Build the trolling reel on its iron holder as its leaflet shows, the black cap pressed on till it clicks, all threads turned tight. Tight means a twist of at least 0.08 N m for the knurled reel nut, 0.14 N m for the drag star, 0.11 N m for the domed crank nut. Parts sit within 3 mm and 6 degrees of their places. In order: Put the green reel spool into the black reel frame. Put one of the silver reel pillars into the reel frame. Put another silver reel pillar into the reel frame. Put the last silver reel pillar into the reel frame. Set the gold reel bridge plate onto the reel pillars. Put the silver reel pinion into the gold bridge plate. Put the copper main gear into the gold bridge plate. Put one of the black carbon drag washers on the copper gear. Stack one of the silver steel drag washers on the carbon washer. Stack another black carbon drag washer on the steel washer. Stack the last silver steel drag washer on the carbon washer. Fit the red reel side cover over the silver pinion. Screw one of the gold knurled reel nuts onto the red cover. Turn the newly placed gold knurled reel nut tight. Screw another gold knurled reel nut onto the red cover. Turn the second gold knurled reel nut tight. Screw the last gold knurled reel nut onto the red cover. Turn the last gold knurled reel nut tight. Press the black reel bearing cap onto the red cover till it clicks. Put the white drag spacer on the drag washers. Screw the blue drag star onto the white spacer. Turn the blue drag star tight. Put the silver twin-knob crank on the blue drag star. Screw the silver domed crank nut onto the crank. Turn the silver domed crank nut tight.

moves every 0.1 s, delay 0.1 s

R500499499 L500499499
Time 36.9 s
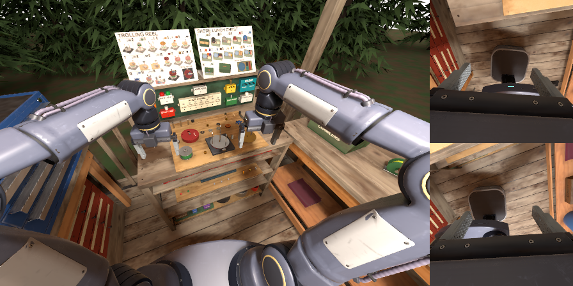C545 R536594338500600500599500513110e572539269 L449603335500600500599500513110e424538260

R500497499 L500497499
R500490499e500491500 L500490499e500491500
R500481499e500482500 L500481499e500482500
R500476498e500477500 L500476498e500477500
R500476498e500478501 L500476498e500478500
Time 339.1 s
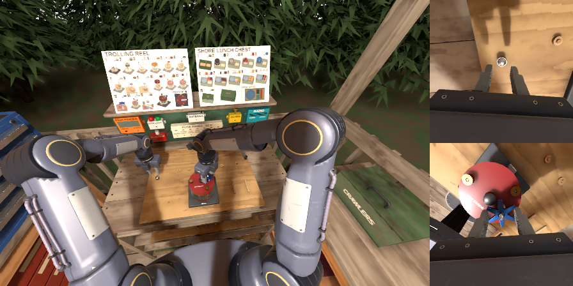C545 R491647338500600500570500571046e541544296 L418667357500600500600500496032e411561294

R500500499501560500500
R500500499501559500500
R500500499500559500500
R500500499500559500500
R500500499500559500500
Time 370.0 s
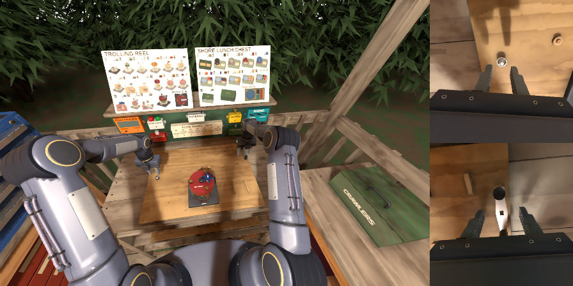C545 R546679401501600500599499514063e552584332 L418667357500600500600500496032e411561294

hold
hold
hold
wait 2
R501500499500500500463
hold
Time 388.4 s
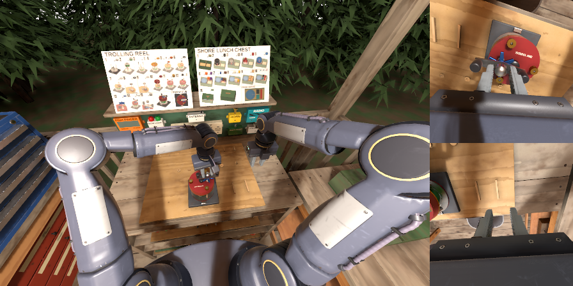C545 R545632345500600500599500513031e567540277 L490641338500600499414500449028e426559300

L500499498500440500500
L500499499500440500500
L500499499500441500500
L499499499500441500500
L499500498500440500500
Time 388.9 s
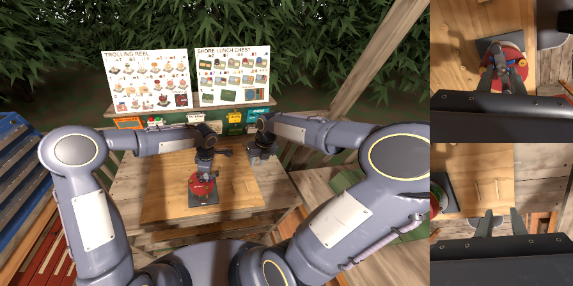C545 R545632345500600500599500513031e567540278 L490641338500600499506499400028e432553294

L499499499500441501500e511493493
L500499499500440500500
L500499499500440500500
L500499499500441500500
L499499499500441500500
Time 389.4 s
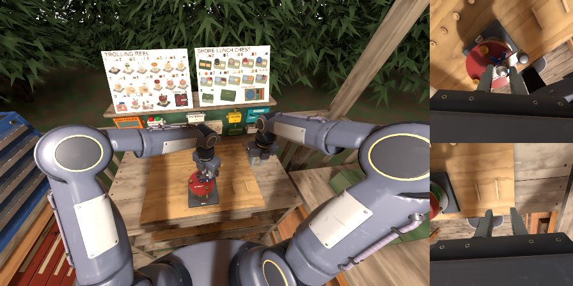C545 R545632345500600500599500513031e567540278 L490641338500600500591500459028e438549290

L499500499500441500500
L499500499500439500500
L500499499500440500500
L500499499500440500500
L500499499500440500500
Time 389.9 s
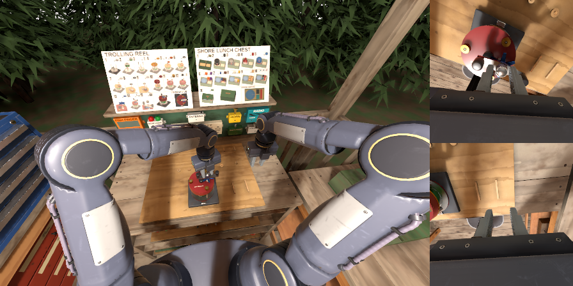C545 R545632345500600500599500513031e567540278 L490641338500600500578500562028e446545285

L499499499500441500500e513497493
L499499499500441500500
L499500499500440501500
L499500498500441501500
L500499498501445500500
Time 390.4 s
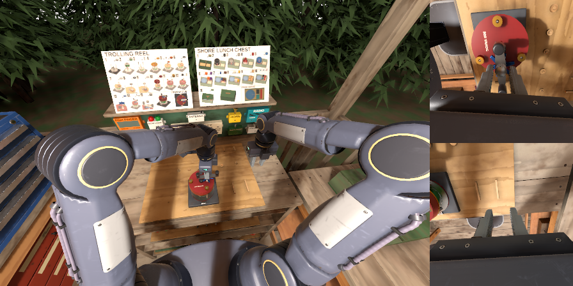C545 R545632345500600500599500513031e567540278 L490641338500600500482500598028e454543280

L500499499501464500500
L499499499500487500500
L499500499500498500500
hold
L500499499500501500472
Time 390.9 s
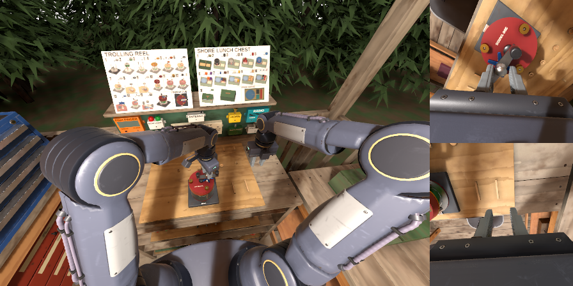C545 R545632345500600500599500513031e567540278 L490641338500600500443500582028e457543279

L499499499500504500500
L499499499500511500500
L499500499500530500500
L499500499500548500500
L499500499500557500500
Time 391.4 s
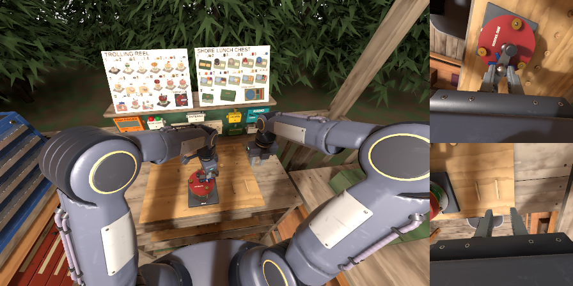C545 R545632345500600500599500513031e567540278 L490641338500600500481500598020e453543281

L499500499500558500500e481504511
L499500499500559499500
L499500499500561499500
L499500499500560500500
L499500499500560500500
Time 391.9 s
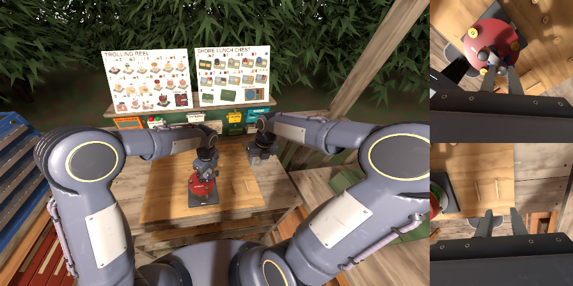C545 R545632345500600500599500513031e567540278 L490641338500600500578500563020e445546285

L499500499500559500500
L499500499500560500500
L499500499500559500500
L499500499500560500500
L499500499500560500500
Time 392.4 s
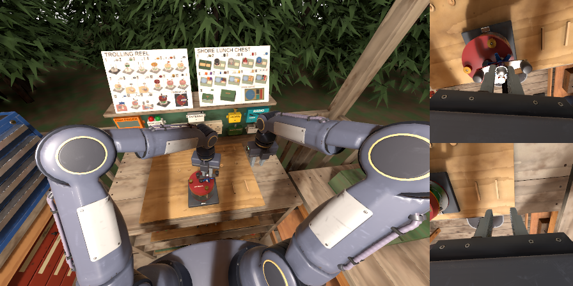C545 R545632345500600500599500513031e567540278 L490641338500600500592500460020e438549290

L499500499500559500500
L499500499500561500500
L499500499500560500500e486511511
L499500499500560500500
L499500499500560500500
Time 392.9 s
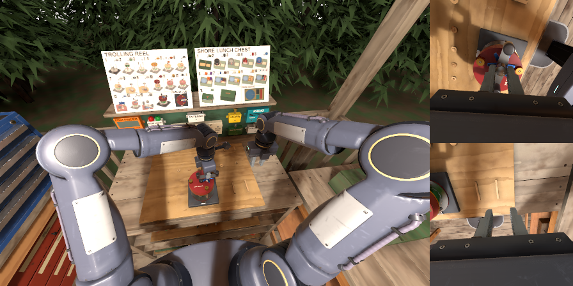C545 R545632345500600500599500513031e567540277 L490641338500600499508499400020e431554295

L499500499500559500500
L499500499500559500500
L499500499500559500500
L499500499500560500500e488515512
L499500499500560500500
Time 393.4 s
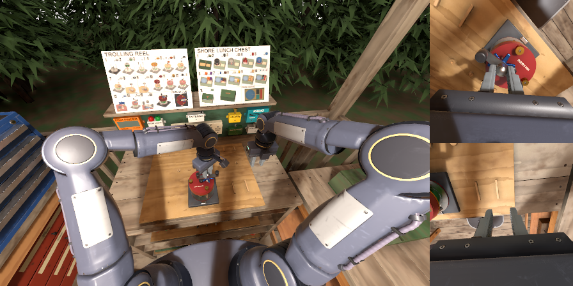C545 R545632345500600500599500513031e567540277 L490641338500600500416500446020e425560300

L499500499500560500500
L499500499500560500500
L499500499500555500500
L499500499500536500500
L499500499500514500500
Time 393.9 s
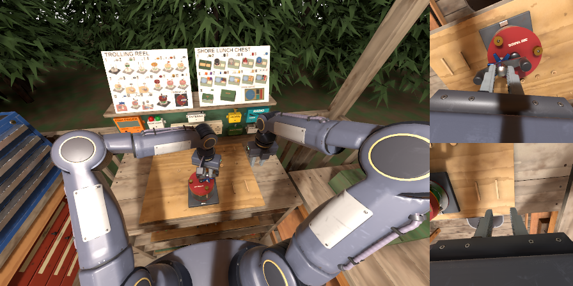C545 R545632345500600500599500513031e567540277 L490641338500600500407500538020e421566304

hold
hold
L499500499500495500510
L499500499500488500508
L499500499500469500500e504495497
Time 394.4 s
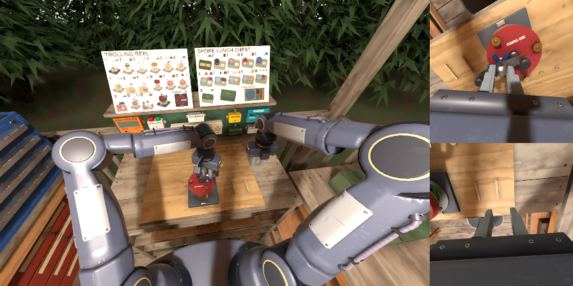C545 R545632345500600500599500513031e567540278 L490641338500600500406500533020e421566304

L499500499500451500500
L500499499500441500500
L500498498500440500500
L500499498500440500500
L500499499500441500500
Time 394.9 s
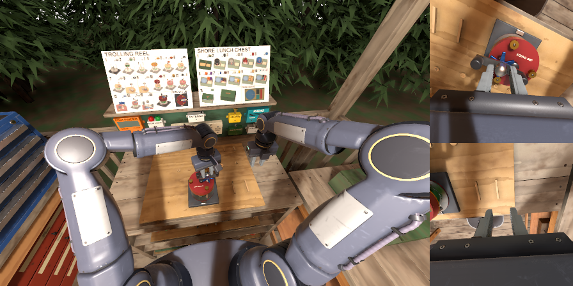C545 R545632345500600500599500513031e567540277 L490641338500600500420500440028e426559300

L500499499500440500500e510490492
L500499499500440500500
L500500499500441500500
L500499499500440500500
L500499498500441500500
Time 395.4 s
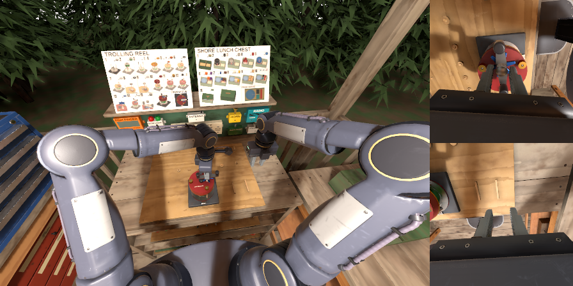C545 R545632345500600500599500513031e567540277 L490641338500600500517500401028e432553295

L499499498500441500500
L499499499500441500500
L499499499500441500500
L500499499500440500500
L500500499500441500500e511495494
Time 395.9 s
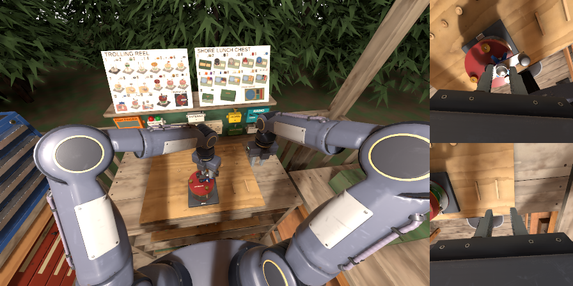C545 R545632345500600500599500513031e567540277 L490641338500600500595500469028e439548289

L500500499500441500500
L499500499500440500500
L499499499500440500500
L499499499500440500500
L500499499500440500500
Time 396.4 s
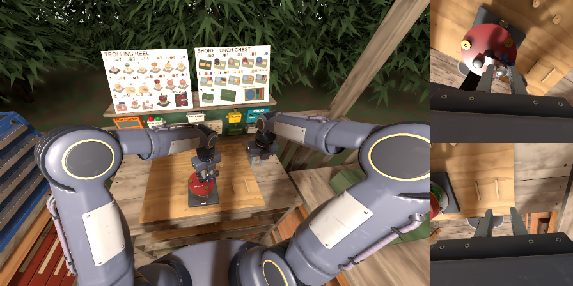C545 R545632345500600500599500513031e567540277 L490641338500600500572500570028e446545285

L500499499500440500500
L499499499500441500500
L499499499500441500500
L499500499501442500500
L500500499501445500500e514498494
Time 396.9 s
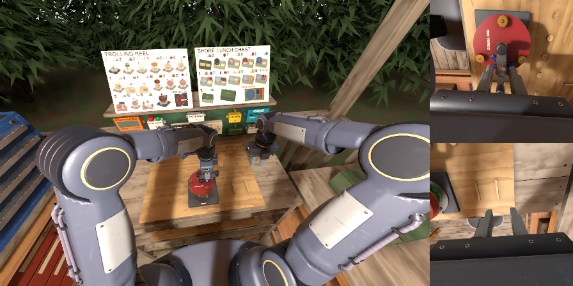C545 R545632345500600500599500513031e567540277 L490641338500600500471500596028e454543280

L500499498500465500500
L499499499
L499500499500498500500
hold
hold
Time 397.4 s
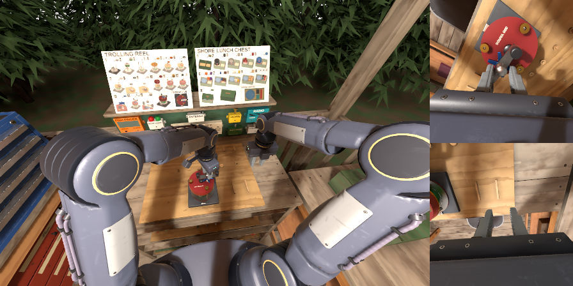C545 R545632345500600500599500513031e567540278 L490642338500600500443500582028e456543279

L499499499500504500472
L499499499500511500500
L499499499500530500500
L499499499500548500500
L499499499500558500500
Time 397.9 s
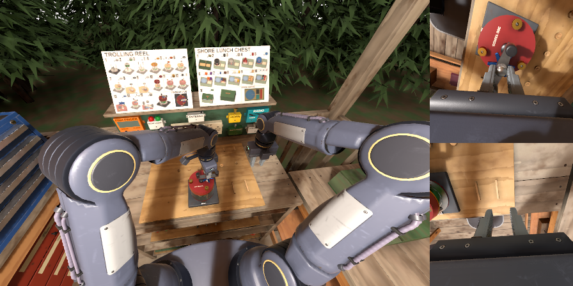C545 R545632345500600500599500513031e567540278 L490641338500600500479500598020e453544281

L499499499500560500500
L499499499500559500500
L499499499500559500500
L499499499500560500500
L499499499500559500500
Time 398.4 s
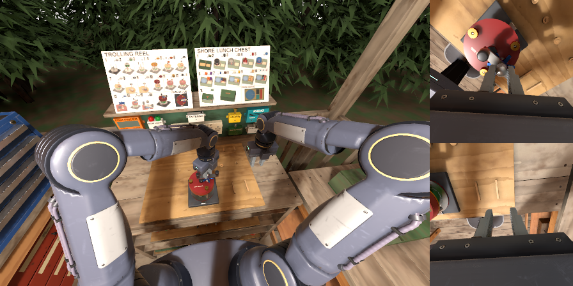C545 R545632345500600500599500513031e567540278 L490642338500600500578500563020e445546285

L499499499500559500500
L499499499500560500500e484508511
L499499499500560500500
L499499499500559500500
L499499499500560500500
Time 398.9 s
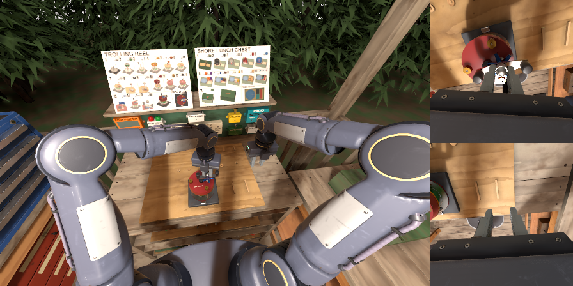C545 R545632345500600500599500513031e567540277 L490641338500600500592500460020e437549290

L499499499500559500500
L499499499500559500500
L499499499500560500500
L499499499500560500500
L499499499500559500500e487512512
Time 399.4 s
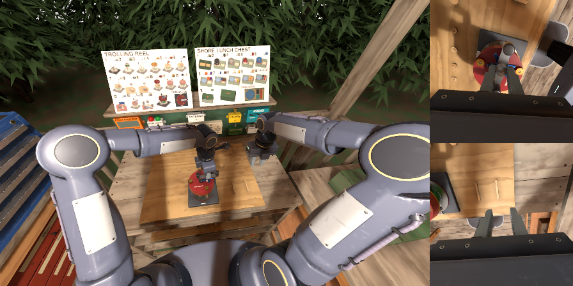C545 R545632345500600500599500513031e567540277 L490642338500600500508500400020e431554295

L499499499500559500500
L499499499500560500500
L499499499500560500500
L499499499500559500500
L499499499500560500500
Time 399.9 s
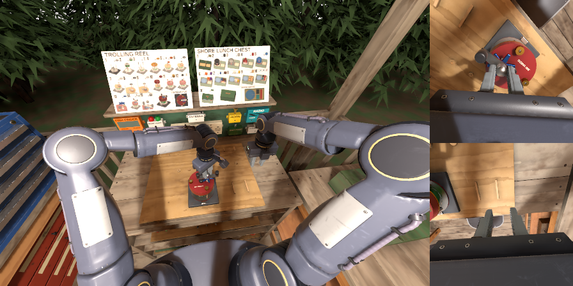C545 R545632345500600500599500513031e567540277 L490642338500600500416500446020e425560300

L499499499500560500500e489516511
L499499499500560500500
L499499499500556500500
L499499499500536500500
L499499499500513500500
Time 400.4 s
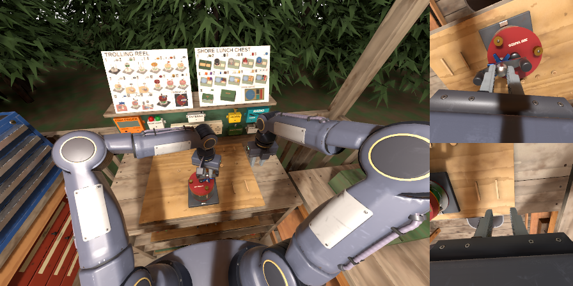C545 R545632345500600500599500513031e567540277 L490642338500600500407500538020e421567305

L499499499500502500500
hold
L499499499500499500510
L499499499500495500508
L499499499500488500500
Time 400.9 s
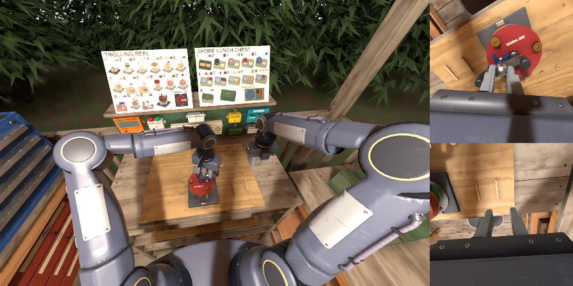C545 R545632345500600500599500513031e567540277 L490642338500600500407500538028e421567305

L500499498500470500500
L500500498500452500500
L500500499500442500500e508488492
L500499499500441500500
L500499499500440500500
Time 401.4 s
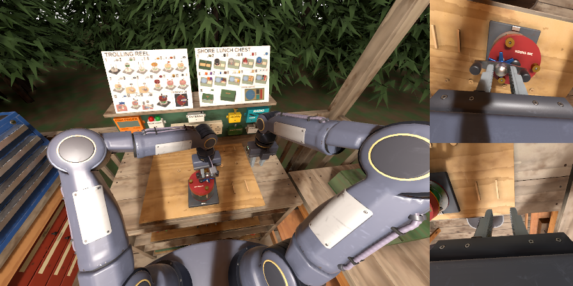C545 R545632345500600500599500513031e567540277 L490642338500600499409499458028e425561301

L500499499501440500500
L500499498500440500500
L499499498500441500500
L499499499500441500500e510492493
L499499499500439500500
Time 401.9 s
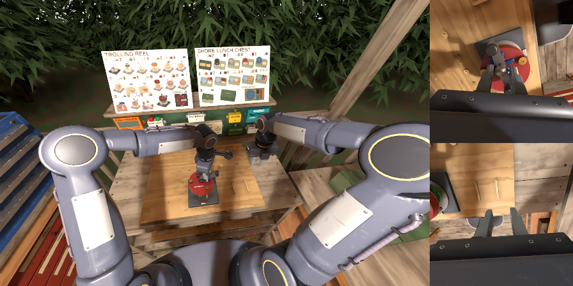C545 R545632345500600500599500513031e567540277 L490642338500600500495500400028e430554296

L500500499500440500500
L500499499500441500500
L500499499500440500500
L500499499500441500500
L500499499500440500500
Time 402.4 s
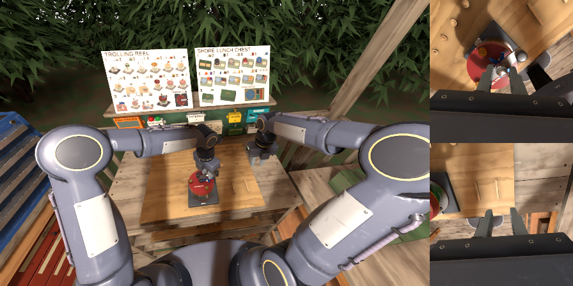C545 R545632345500600500599500513031e567540277 L490642338500600500586500449028e437550291

L499499499500440500500
L499500499500440500500
L499500499500440500500e511495493
L499499499500440500500
L499499499500441500500
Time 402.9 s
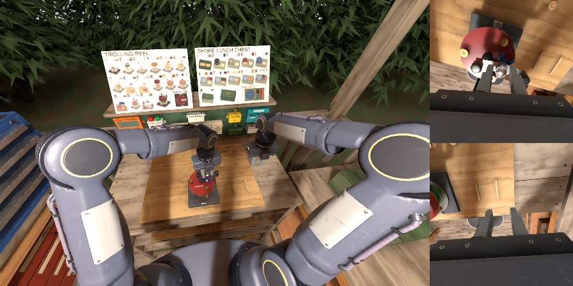C545 R545632345500600500599500513031e567540278 L490642338500600500590500543028e442547287

L500499499500440500500
L500499499500441500500
L500499499500441500500
L499500499500440501500
L499500499500440501500
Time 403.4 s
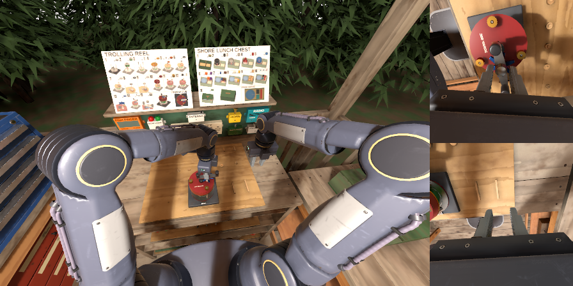C545 R545632345500600500599500513031e567540278 L490642338500600500493500600028e452544281

L499500499501444500500
L500499499501464500500
L499499498500486500500
L499499498500498500500
hold
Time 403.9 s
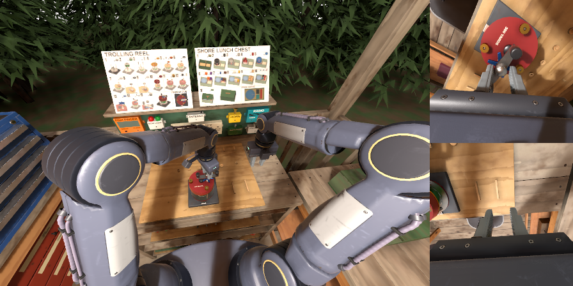C545 R545632345500600500599500513031e567540278 L490642338500600500442500582028e457543279

L500499499
hold
L499500499500502500472
L499500499500506500500
L499499499500519500500
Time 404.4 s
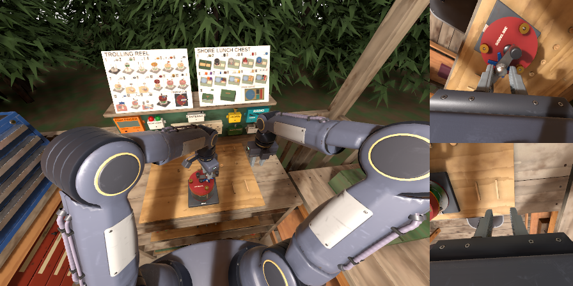C545 R545632345500600500599500513031e567540278 L490642338500600500446500584028e457543279

L499499499500540500500e485502508
L499499499500554500500
L499499499500559500500
L499499499500561500500
L499499499500559499500
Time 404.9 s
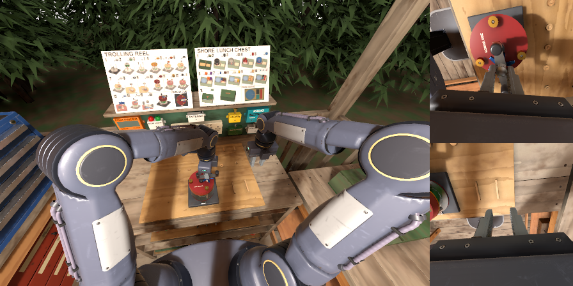C545 R545632345500600500599500513031e567540278 L490642338500600500534500594020e449545283

L499499499500559499500
L499499499500560500500
L499499499500560500500
L499499499500560500500
L499499499500560500500
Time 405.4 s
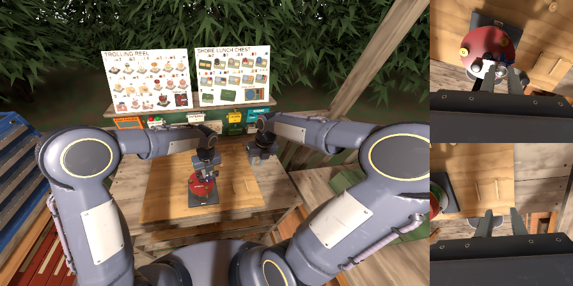C545 R545632345500600500599500513031e567540277 L490642338500600500599500515020e441547288

L499499499500560500500
L499499499500561500500e485509512
L499499499500559500500
L499499499500559500500
L499499499500560500500
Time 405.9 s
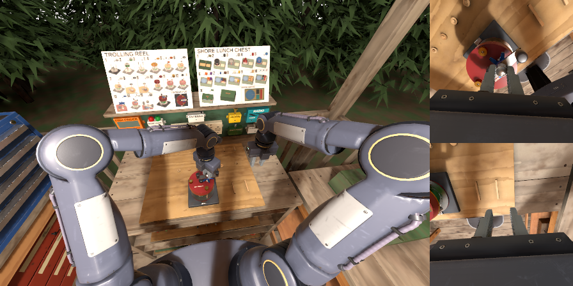C545 R545632345500600500599500513031e567540277 L490642338500600499558499418020e434552293

L499499499500559500500
L499499499500559500500
L499499499500560500500
L499499499500559500500e487513511
L499499499500559500500
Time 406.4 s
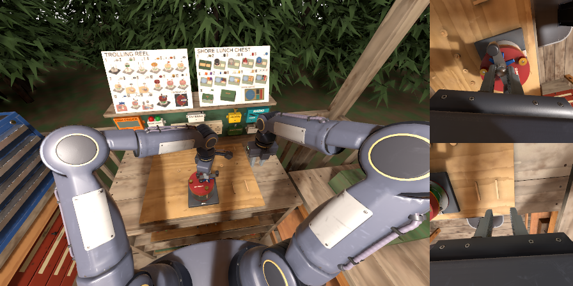C545 R545632345500600500599500513031e567540277 L490642338500600500455499410020e428557298

L499499499500560500500
L499499499500559500500
L499499499500560500500
L499499499500559500500
L499499499500560500500e489517511
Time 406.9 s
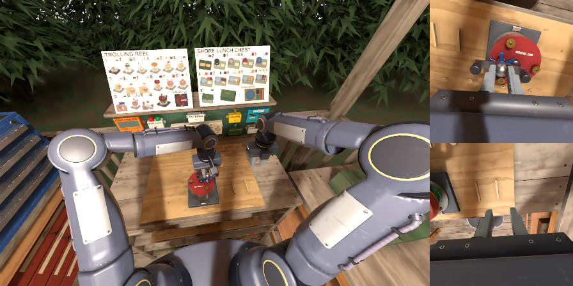C545 R545632345500600500599500513031e567540277 L490642338499600500400499497020e423564303

L499499499500548500500
L499499499500524500500
hold
hold
L499499499500496500510
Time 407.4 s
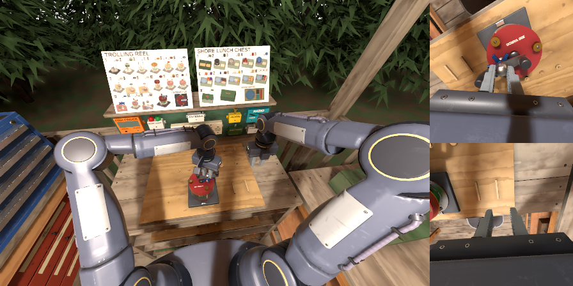C545 R545632345500600500599500513031e567540277 L490642338499600500408499540020e421568305

L499499499500489500508
L499499499500470500500
L499499499500452500500
L499499499500442500500
L500499498500441500500
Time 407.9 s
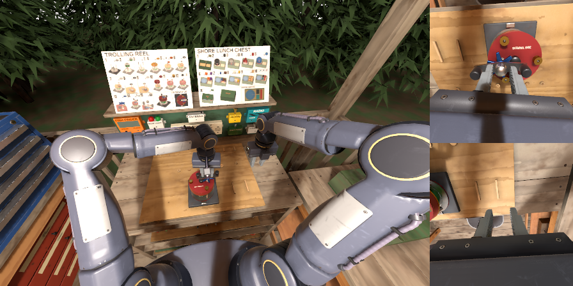C545 R545632345500600500599500513031e567540278 L490642338499600500402499480028e424563302

L500499498500440500500
L500499499501440500500e509489492
L500500499500440500500
L499500499500441500500
L500499499500441500500
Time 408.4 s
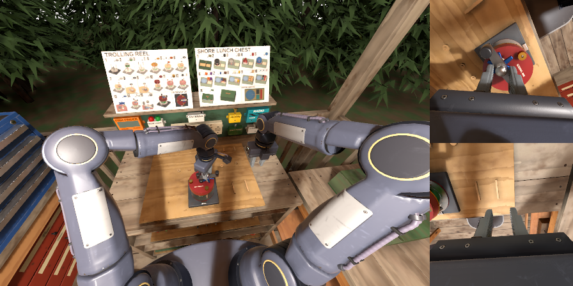C545 R545632345500600500599500513031e567540277 L490642338500600499472499404028e429556297

L500499498500441500500
L500499499500441500500
L499499499500442500500
L500499499501441500500
L500499498500442500500
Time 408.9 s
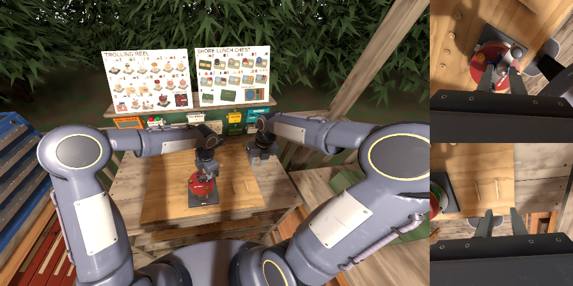C545 R545632345500600500599500513031e567540278 L490642338500600500571500429028e435551292

L500499499500441500500e511495493
L499499499500441500500
L499500499500442500500
L500499499500442500500
L500499499500442500500
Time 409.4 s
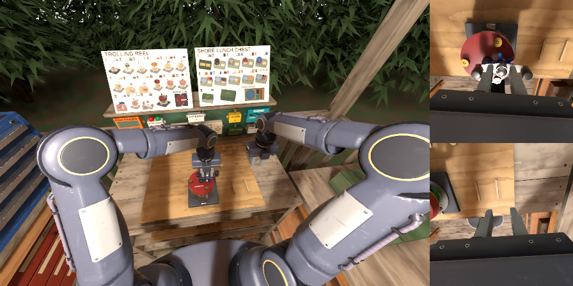C545 R545632345500600500599500513031e567540277 L490642338500600500596500528028e442547288

L500499499500441500500
L499500499500440500500
L499499499501442500500
L499499498501442500500
L500499498500442500500
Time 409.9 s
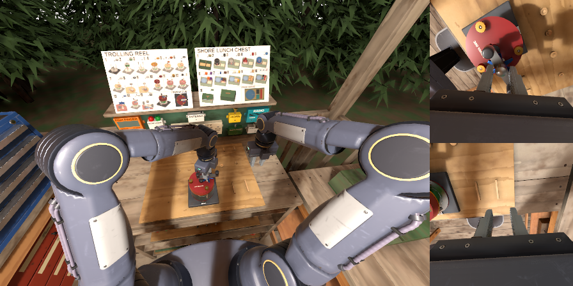C545 R545632345500600500599500513031e567540277 L490642338500600501521499598028e450544282

L500500499500442500500
L499500499500445500500e513498495
L499499499500465500500
L499499499500486500500
hold
